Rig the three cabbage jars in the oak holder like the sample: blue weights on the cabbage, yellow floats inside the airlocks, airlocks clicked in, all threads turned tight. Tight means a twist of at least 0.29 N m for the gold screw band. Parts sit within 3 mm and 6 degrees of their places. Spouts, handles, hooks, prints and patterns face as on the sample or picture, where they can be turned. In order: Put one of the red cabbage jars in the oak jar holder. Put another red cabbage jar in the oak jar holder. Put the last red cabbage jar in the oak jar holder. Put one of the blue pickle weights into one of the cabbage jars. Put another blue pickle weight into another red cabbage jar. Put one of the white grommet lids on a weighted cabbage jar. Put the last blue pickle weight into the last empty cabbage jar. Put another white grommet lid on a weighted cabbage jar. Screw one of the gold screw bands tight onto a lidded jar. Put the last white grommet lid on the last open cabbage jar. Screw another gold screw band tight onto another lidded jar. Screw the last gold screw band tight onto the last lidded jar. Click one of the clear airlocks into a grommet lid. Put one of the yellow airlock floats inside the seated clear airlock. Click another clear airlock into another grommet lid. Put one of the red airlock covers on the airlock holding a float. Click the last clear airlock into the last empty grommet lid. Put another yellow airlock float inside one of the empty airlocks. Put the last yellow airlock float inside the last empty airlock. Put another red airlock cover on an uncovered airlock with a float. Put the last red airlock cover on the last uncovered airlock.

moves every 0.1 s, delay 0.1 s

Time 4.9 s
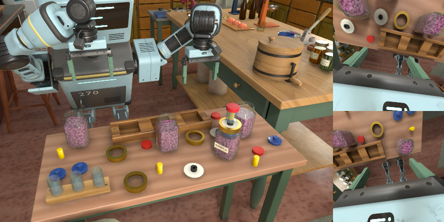C533 R439593443500600500403500474110e371574451 L532608468499600500403499474110e542571542

hold
R500498500 L500498500
R500494501e500494502 L500494501e498493501
R500489502e499488503 L500489501e497486503
R500484502e499484504 L499484501e497481503
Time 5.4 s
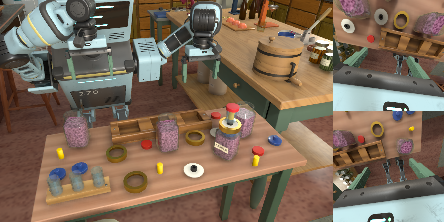C533 R439591444500600500403500474110e371573452 L532606468499600500403499474110e541570542

R500481500e500481504 L500481501e497478502
R500477500e500478506 L500477500e496475502
R500474500499500500500e502476507 L500474499499500500500e495474501
R500474500e502476507 L500473500e495475501
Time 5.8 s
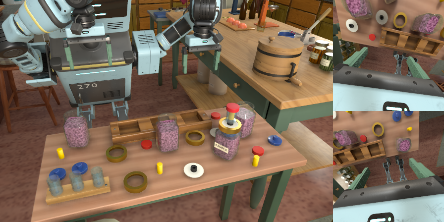C533 R439581444500600500403500474110e372565454 L532597469499600500403499474110e540560543

R500477500e501478506 L500477500e496477501
R500480499e501480505 L500480500e497479500
R500482499e500481504 L500482500e497480500
R500480500e501480504 L500481500e497480500
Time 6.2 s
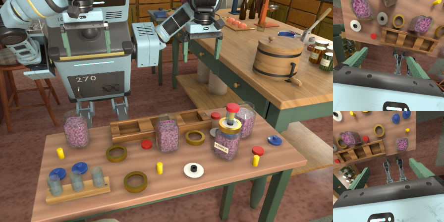C533 R439572444500600499403500474110e372555457 L532587469499600499403499474110e538550544

R500480500e501480504 L500481500e497480500
R500479500e501480505 L500479500e497479500
R500481500e501480504 L500480500e497480500
R500482500e500481504 L500481500e498481500
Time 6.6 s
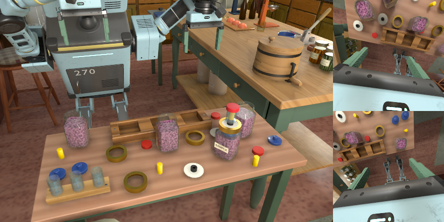C533 R439563444500600500403500474110e373546459 L532579469499600499403499474110e536541544

R500482500e500481503 L500482500e498481500
R500480500e501480504 L500480500e498480500
R500479500e501479505 L500479500e497479500
R500479500e501480505 L500479500e497479500
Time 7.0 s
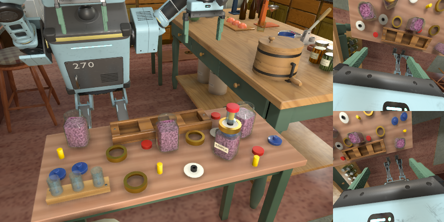C533 R439554444500600500403500474110e373537461 L532569469499600499403499474110e536532544

R500479500e501480504 L500480500e498480500
R500480500e501480504 L500480500e498479500
R500480500e501480504 L500479500e497478500
R500480500e501479505 L500479500e497478500
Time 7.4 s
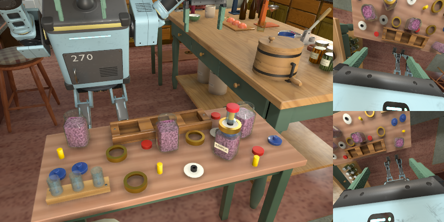C533 R439544444500600499403500474110e374528463 L532560469499600499403499474110e534523544

R500481500e501480504 L500481500e497478500
R500482500e501481504 L500482499e498478500
R500485499e500482503 L500485499e499479500
R500489499e499484502 L500490499e499482500
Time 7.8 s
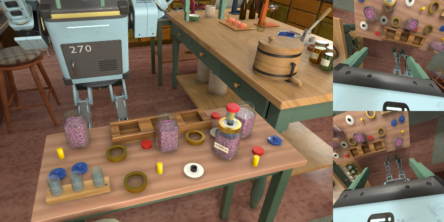C533 R439537444500600499403500474110e374519464 L532552469499600499403499474110e533513544

R501496498501500500500e500492501 L500496499501500500500e500490499
L500500499
R500501499 L501501499
hold
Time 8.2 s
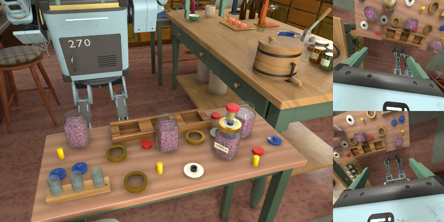C533 R439535443500600501403500474110e374515465 L532550468499600501403499474110e533508543

hold
hold
hold
B502503500
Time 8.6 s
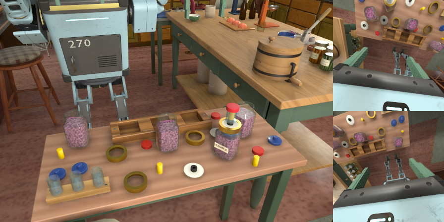C533 R439535443500600500403500474110e374515465 L532550468499600500403499474110e533508543

B505509500
B508514501
B511519501
B514523501
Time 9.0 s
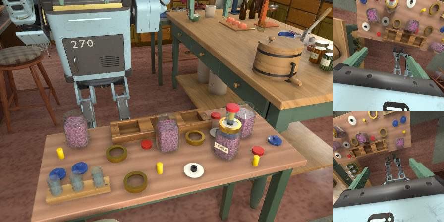C533 R444535442500600500403500474110e378515464 L537550467499600500403499474110e537508543

B517527501
B518530501
B519533501
B520535501
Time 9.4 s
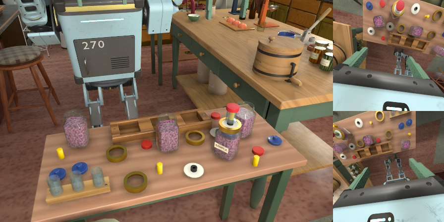C533 R458535438500600500404500474110e391515460 L551550463499600500404499474110e550508539

B521536502
B522536502
B521535501
B520534501
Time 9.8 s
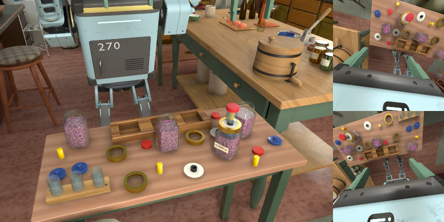C533 R474535434500600500404500473110e409515455 L567550460499600500404499473110e567508535

B519532501
B517529501
B515525501
B513521501
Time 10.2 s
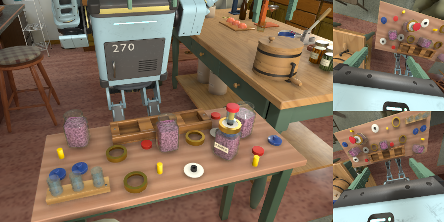C533 R491535430500600500404500473110e425515451 L584550456499600500404499473110e584508531

B510517501
B507512501
B504507500
hold
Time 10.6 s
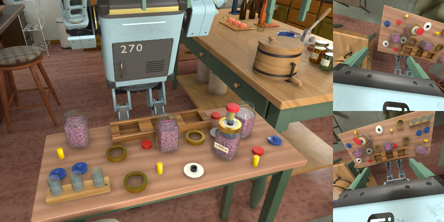C533 R500535428500600500404500473110e435515448 L593550454499600500404499473110e592508529

hold
hold
hold
hold
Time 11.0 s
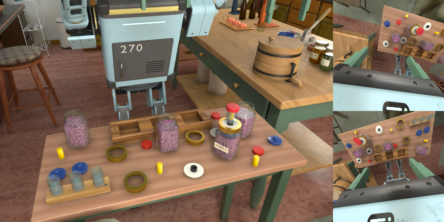C533 R500534428500600500404500473110e435515448 L593550454499600500404499473110e593508529

R501500500
hold
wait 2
L501500501
L503499503499499500500
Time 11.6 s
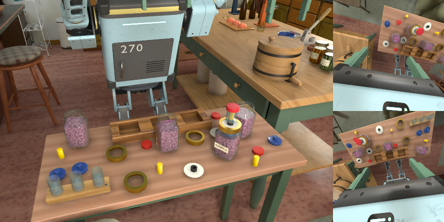C533 R500534428500600500404500473110e435515448 L593550454499600500404499473110e593508529

L505498505
L507496507498498501500
L510496509498497501500
L512496511497497501500e504501515
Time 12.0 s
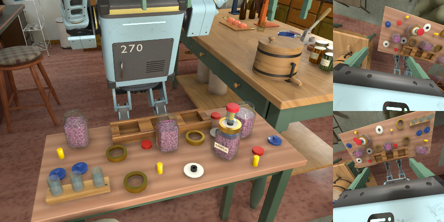C533 R500534428500600500404500473110e435515448 L596549456498600498404498470110e594509532

L513496513496497502500e504501518
L513495515496497502500e506504520
L514496517496496502500e508507522
L516497518495496503500e508508524
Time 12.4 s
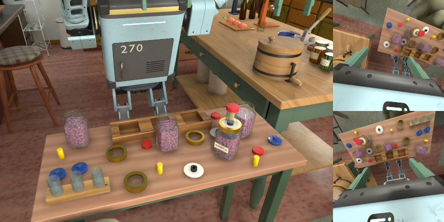C533 R500534428500600500404500473110e435515448 L601547462496600492406493466110e597510539

L516498519495496503500e508510525
L515500520494496504500e509513526
L514501520494496505500e509515526
L512503519494497505500e509518525
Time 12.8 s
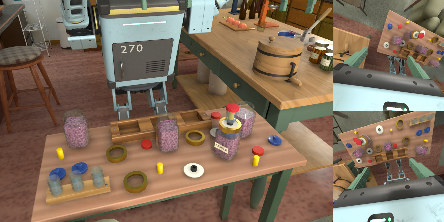C533 R500534428500600500404500473110e435515448 L608546470491598483409485461110e600515551

L511506518493497506500e510521525
L509508516493498506500e510524523
L506509513493499506500e510526520
L503512511493500507500e510529518
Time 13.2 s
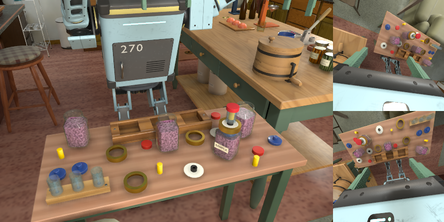C533 R500534428500600500404500473110e435515448 L612549477484595473412474460110e605524562

L500512507492501508500e510531515
L497513503492503508500e510534510
L494514500493503508500e509534506
L490515496494504508500e509534501
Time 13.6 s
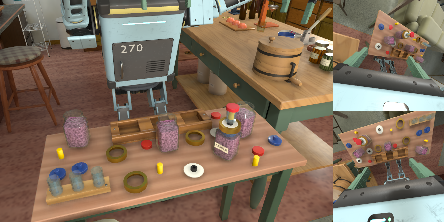C533 R500535428500600500404500473110e435515448 L611555480471588461416458467110e609538568

L488516492494504507500e509534495
L486520489496503506500e508534492
L484524486499502506500e508530487
L483527483503501506500
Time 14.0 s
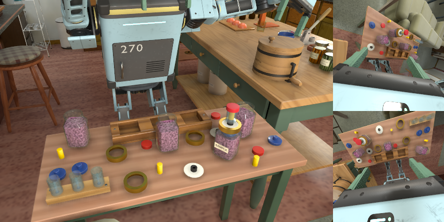C533 R500535428500600500404500473110e435515448 L606563476460581457419447475110e613554567

L482532482506500505500e506525479
L483535482509498503500e505520479
L484534484510497501500e503514480
L483533485510497500500e502513480
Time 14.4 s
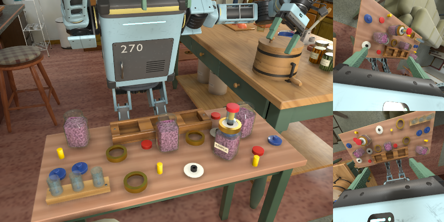C533 R500535427500600500404500473110e435515448 L598577468456583465423445468110e616564558

L483532486511496499500e501511479
L483530487511497497500e501507478
L483528488510497496500e501504479
L482526489509498495500e500504478
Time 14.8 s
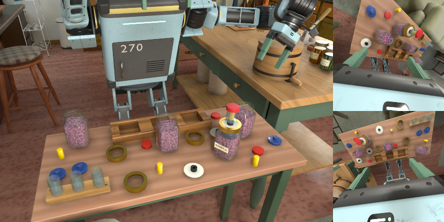C533 R500534428500600500404500473110e435515448 L591589463459588476423452457110e616569548

L483522490508498494500e499502478
L484521491508498494500e499500481
L485520492507498493500e498499479
L487517492506498493500e498497481
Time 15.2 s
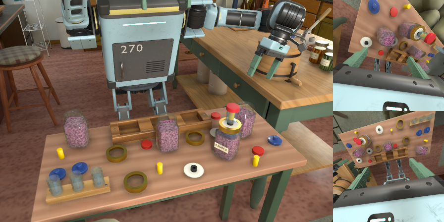C533 R500534428500600500404500473110e435515448 L582601458469594488421467449110e616570539

L488515494505498493500e497496481
L490514495504499492500e497496483
L491512496504499492500e498494486
L493510496503499493500e497494485
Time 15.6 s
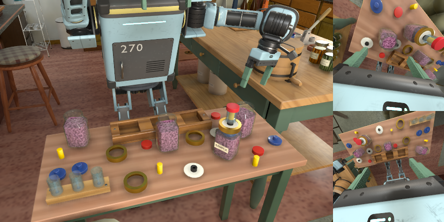C533 R500534428500600500404500473110e435515448 L578607455481598495419481445110e615568531

L494508496503499493500e497495486
L495507497502499493500e498494490
L496507498502499494500e498494491
L498505498501499495500e498495492
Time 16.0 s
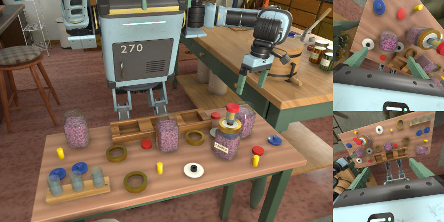C533 R500534427500600500404500473110e435515448 L575611454490600498418491443110e614566525

L499504499501499495500e498495493
L499503499501499496500e498496494
L499502499500500497500
L499502500500500498500
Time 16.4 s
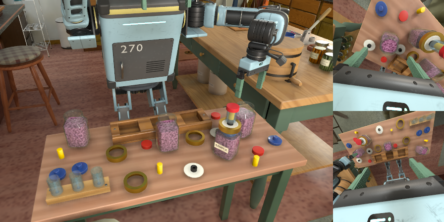C533 R500534428500600500404500473110e435515448 L575612453499600500419499442110e613564522

hold
hold
L500500500
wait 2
R500508500500500500486e495500499
R500518501e490500497
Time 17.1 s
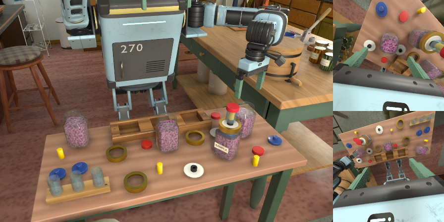C533 R500534428500600500404500473110e435515448 L574613453500600500419500442110e613564521

R500531502e486507490
R500541503e484514485
R501549502e486518484
R501551503500500500500
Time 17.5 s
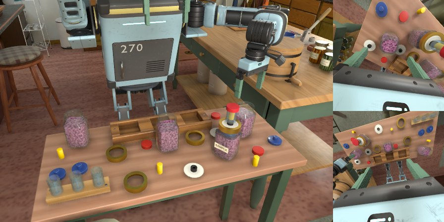C533 R500547428500600500404500473096e430518444 L574613453500600499419500442110e613564521

R501549503
R501549503
R501550503
R500549503
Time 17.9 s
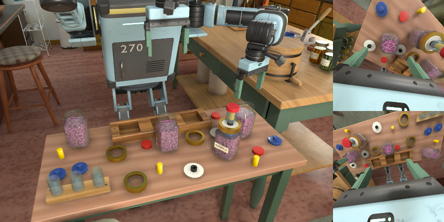C533 R501570430500600500404500473096e425527438 L574613453500600500419500442110e613564521

R500549503
R501550504
R501550504
R500549503
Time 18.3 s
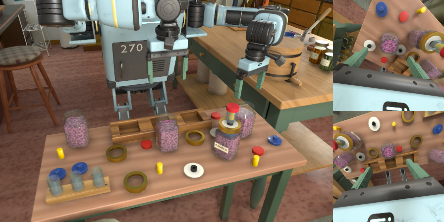C533 R501592431499600500404499473096e424538433 L574613453500600500419500442110e613564521

R500548502
R501545503
R501535503
R500522502
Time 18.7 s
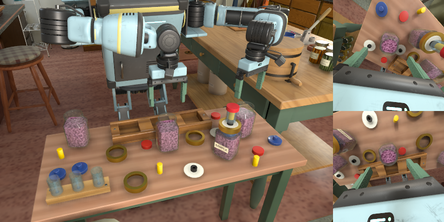C533 R501613432499600500404500473096e425549431 L574613453500600500419500442110e613564521

R500510501500499499500 L500500500
hold
hold
hold
